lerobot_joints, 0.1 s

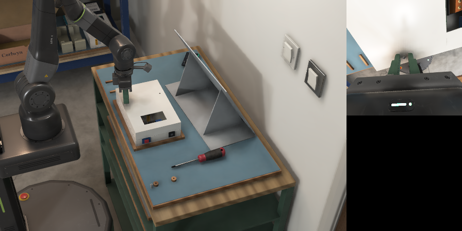R joints -8 23 116 0 41 22, 383 -19 111, 0 0 -100, -24 -97 0, 18. Torso joints 423. Base. Camera 19 -1503 1370, 26 70 -66, 94 -34 1
{"j1.pos": -8.4, "j2.pos": 22.5, "j3.pos": 116.5, "j4.pos": -0.1, "j5.pos": 41.1, "j6.pos": 22.4, "grip.pos": 17, "t1.pos": 422.9, "forward.pos": 0.0, "left.pos": 0.0, "turn_left.pos": 0.0}

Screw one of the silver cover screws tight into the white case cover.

{"j1.pos": -8.4, "j2.pos": 22.6, "j3.pos": 116.5, "j4.pos": -0.2, "j5.pos": 40.9, "j6.pos": -4.5, "grip.pos": 17, "t1.pos": 422.9, "forward.pos": -0.1, "left.pos": -0.2, "turn_left.pos": 0.0}
